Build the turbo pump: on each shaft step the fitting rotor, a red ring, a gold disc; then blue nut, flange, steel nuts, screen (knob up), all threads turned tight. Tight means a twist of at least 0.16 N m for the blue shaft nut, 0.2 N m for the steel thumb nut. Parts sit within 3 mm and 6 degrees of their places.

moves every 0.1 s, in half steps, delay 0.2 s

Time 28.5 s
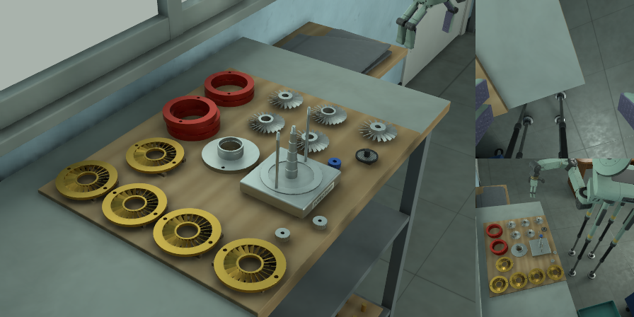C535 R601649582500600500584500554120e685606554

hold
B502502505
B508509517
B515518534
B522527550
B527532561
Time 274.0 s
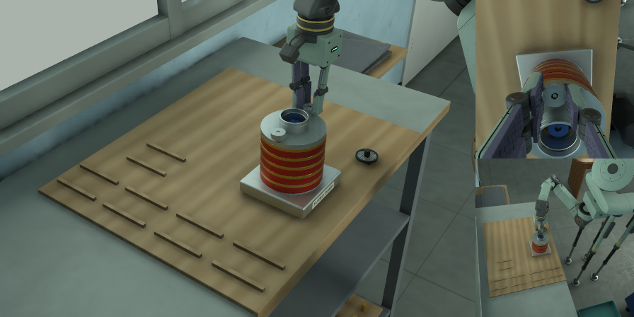C535 R528644505500600499575500434023e607605543

R500500500500512500500
R500500500502532500500
R500500500502566500500
R500500500502588500500e513462483
R500500500500566500500
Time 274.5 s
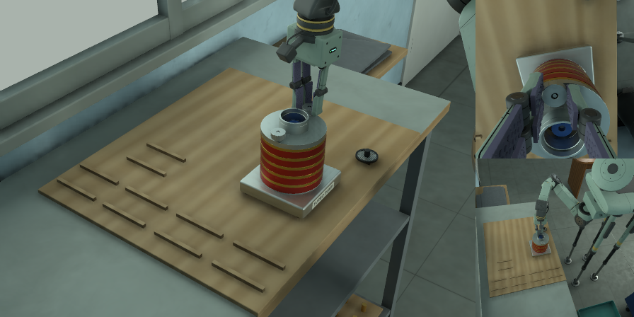C535 R528644505500600500565500424023e608603543

R500500500500530500500
hold
hold
R500500500500502500510
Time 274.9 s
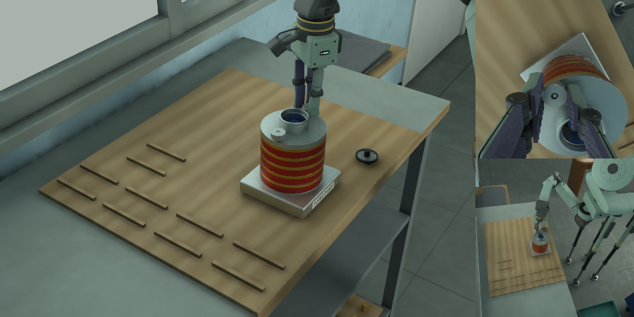C535 R528644505500600500533500406023e610598540

R500500500500502500507
hold
hold
R500496500
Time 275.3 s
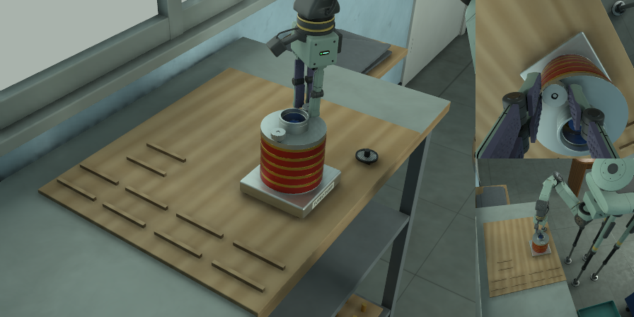C535 R528644505500600500533500406031e610598540

R500482500
R500462500
R502444500500498500500
R506438502500498500497
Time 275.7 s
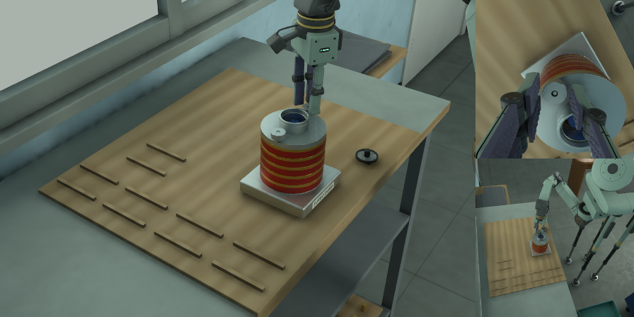C535 R528642505500600500533500405030e610597540

R520456507500498500500
R533488512500498500500
R549528517500496500500
R557558522
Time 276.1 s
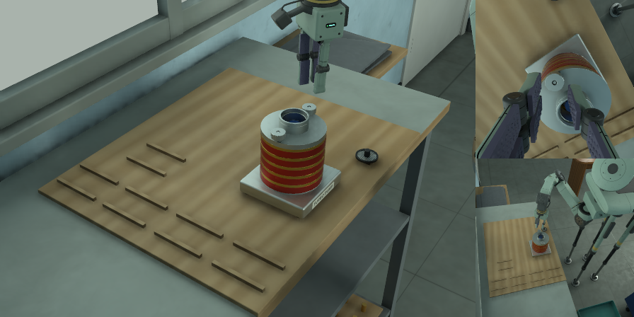C535 R531632506500600500534500406027e611594538

R562580524500496498500
R568594527500496498500
R570598525500494498500
R566594525500496500500e587554488
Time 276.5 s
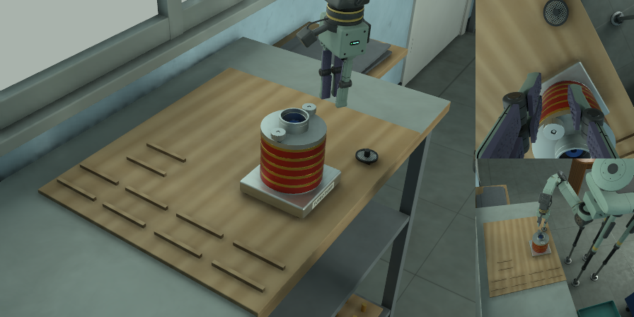C535 R543645510500600500536500407027e623602540

R559584522500496500500e584530476
R555576520500496500500e574532475
R541556515
R527538512
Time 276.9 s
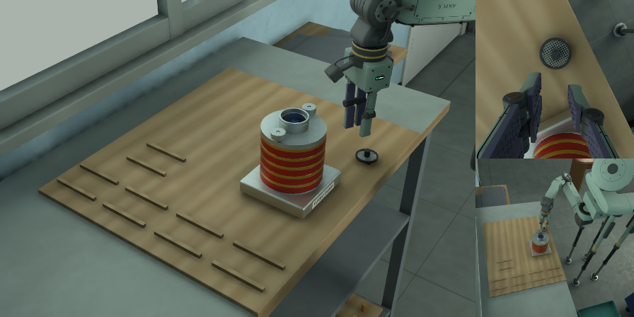C535 R556664515500600500539500408027e641614538

R514518505
R504506500
hold
hold
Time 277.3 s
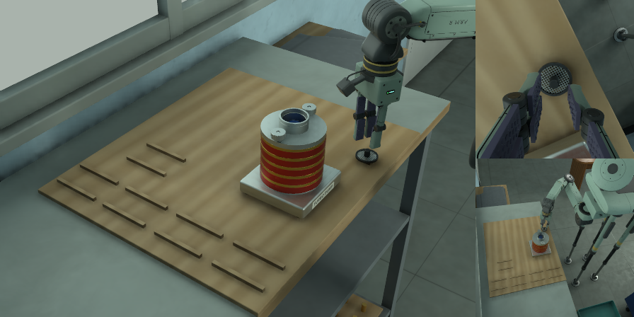C535 R561671517500600500540500408027e649620535

hold
R500516502
R498532502
R498536500
R500526498
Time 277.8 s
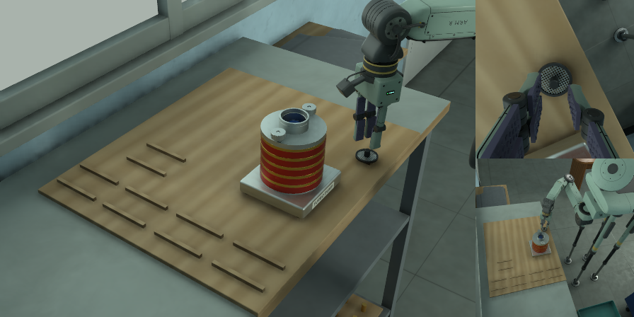C535 R561672517500600500540500408027e649620535

R502514498
hold
hold
R500500500500498500473
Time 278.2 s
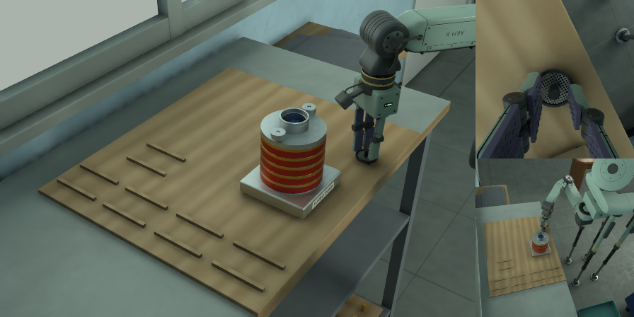C535 R561677517500600500540500408027e649623536

hold
hold
hold
hold
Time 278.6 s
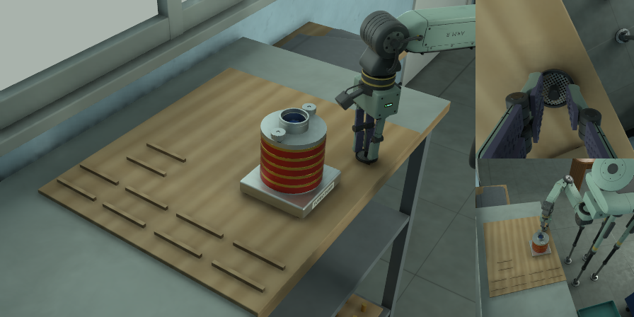C535 R561678517500600500541500409020e649623536

hold
hold
hold
hold
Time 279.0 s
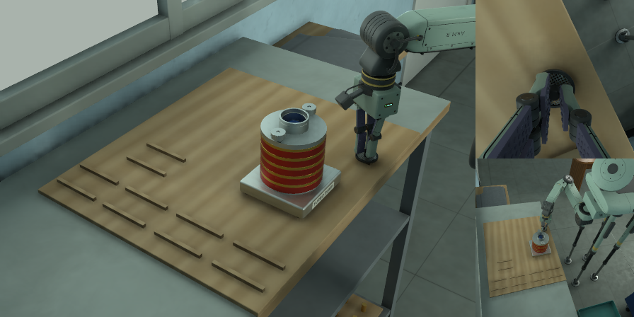C535 R561678517500600500541500409009e649623536

hold
R494484498500502500500
R490464495
R479444489
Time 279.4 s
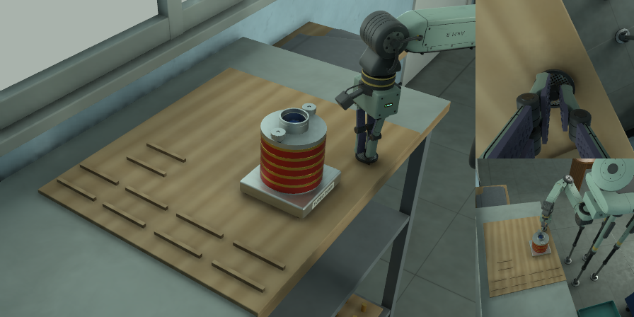C535 R561678517500600500541500409009e649623536

R471436482500502500500
R463430479
R461430479500504500500
R461428477
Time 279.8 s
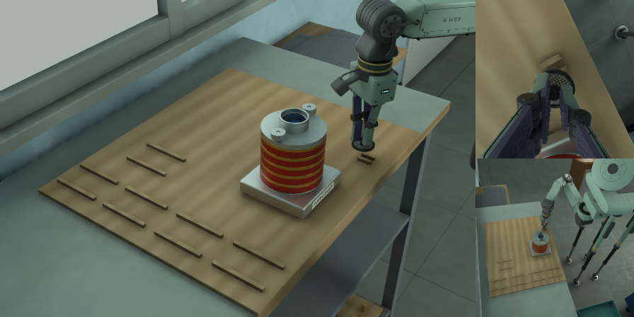C535 R557667515500600500540500408009e644616537

R461428477500504500500
R461428477
R461428477
R460430475498502500500
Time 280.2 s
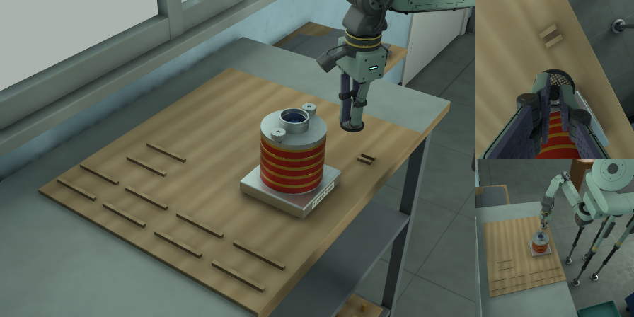C535 R549653510500600501537501407009e634606538

R452428473498504500500
R438438464500504500500e412472502
R421448455500504500500e392478503
R419478454500504500500e387500508
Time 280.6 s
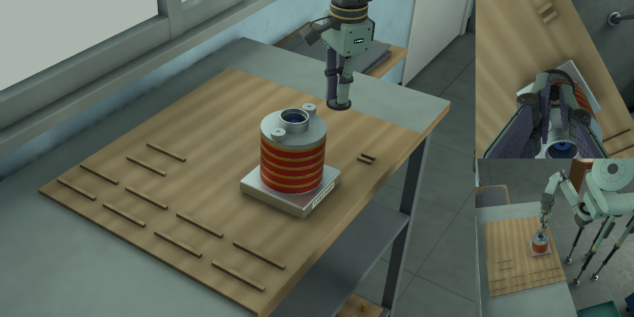C535 R541638505500600500536500407009e623596537

R431504459e407508506
R458528475e445514506
R481536489e480512505
R496526498e498512506
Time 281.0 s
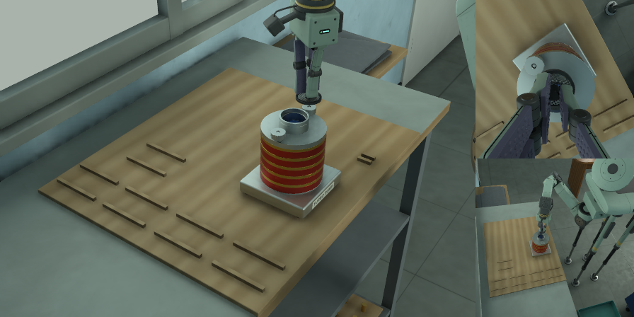C535 R525632497501600500533500406009e601594538

R500510500
R500502500
hold
hold
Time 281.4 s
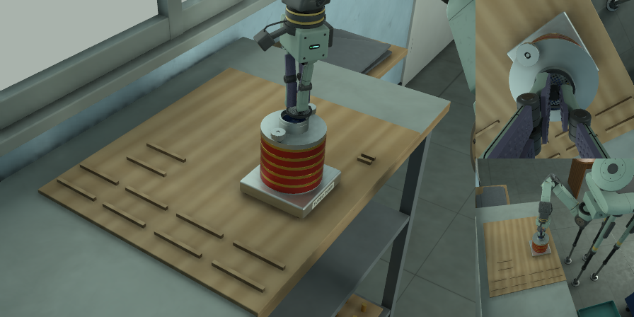C535 R522637495500600500533500406009e598596539

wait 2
R498500500500502500500
R494500498
R490502497
R488502497
R492504497
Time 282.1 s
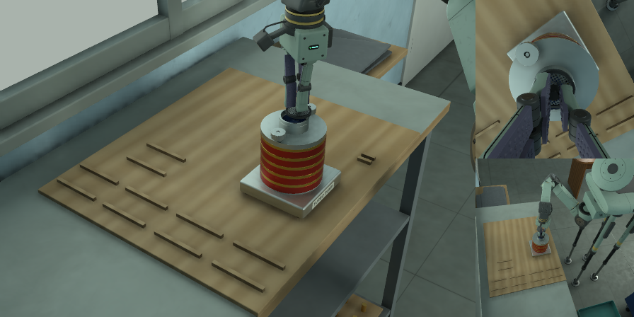C535 R522637495500600500532500405009e598596539

R496506498
R498508498
R500508500
R500508500
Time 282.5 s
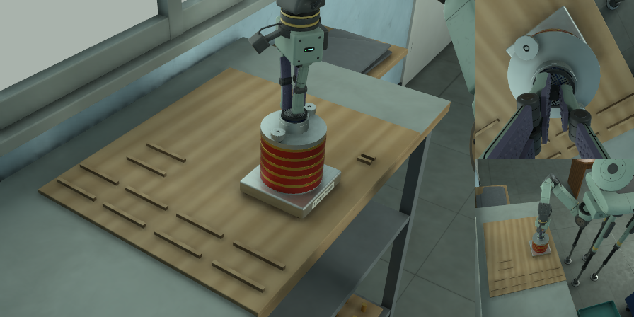C535 R520638494500600500532500405009e596596539

R500508500
R500506500
hold
hold
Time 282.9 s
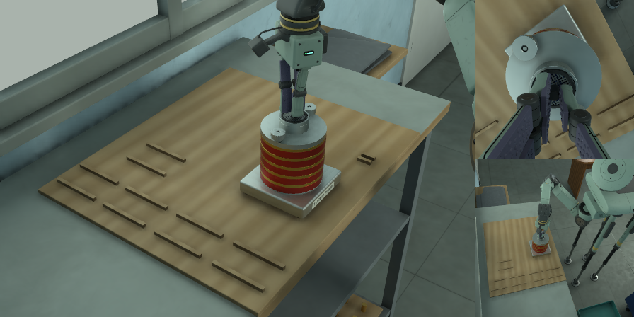C535 R520639494500600500532500405009e596597539

hold
R500500500500500500511
hold
hold
hold
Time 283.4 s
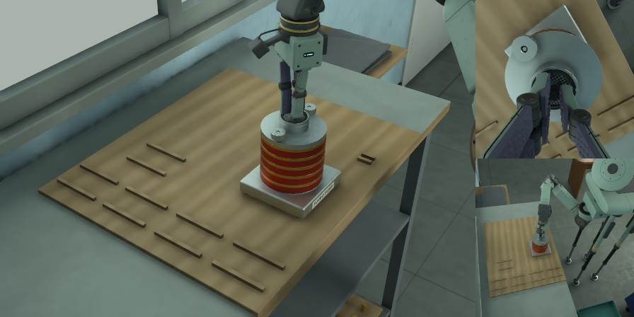C535 R520640494500600500532500405009e596597539

hold
hold
R500492500
R502478500
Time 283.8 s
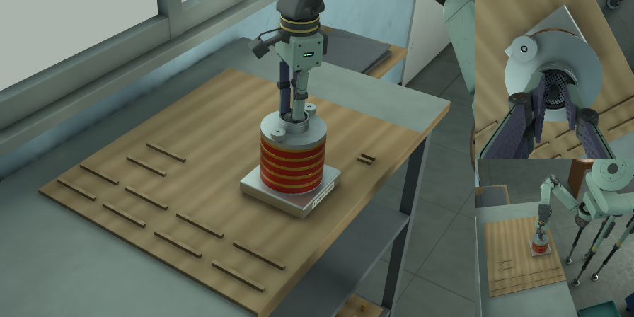C535 R520640494500600500532500405020e596597539

R510460497500500500540
R525444490500500500540
R537438484500500500540
R545440481500500500540
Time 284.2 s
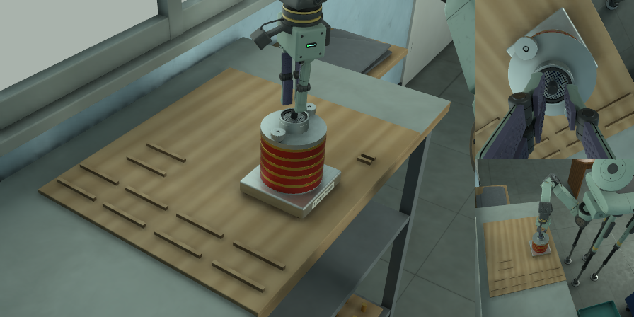C535 R522634494500600500532500405021e597595538

R543452483500500500540
R533466486500500498540
R519482491500500498532
R506492496
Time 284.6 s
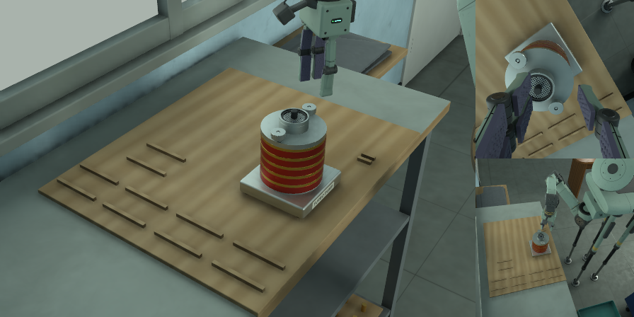C535 R530623490499600500532500405053e602591536

hold
R500500500
hold
hold
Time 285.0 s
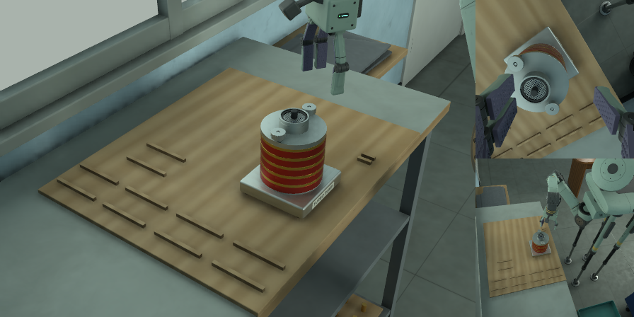C535 R532621490500600500532500405080e603590536

hold
hold
hold
hold
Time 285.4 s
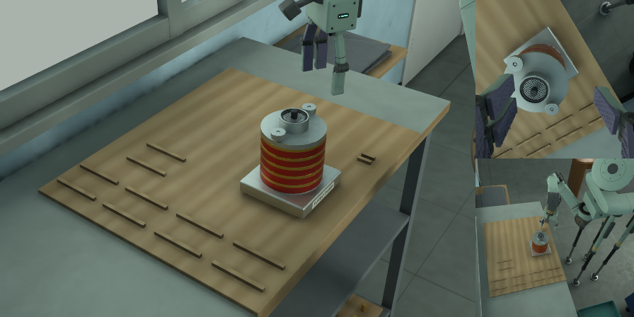C535 R532621489500600500532500405080e603590536

hold
hold
hold
hold
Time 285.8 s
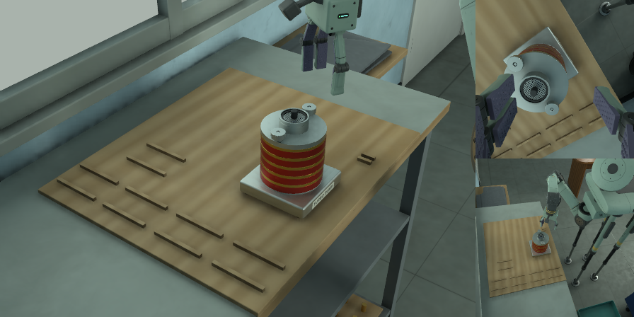C535 R532621489500600500532500405080e603590536

done
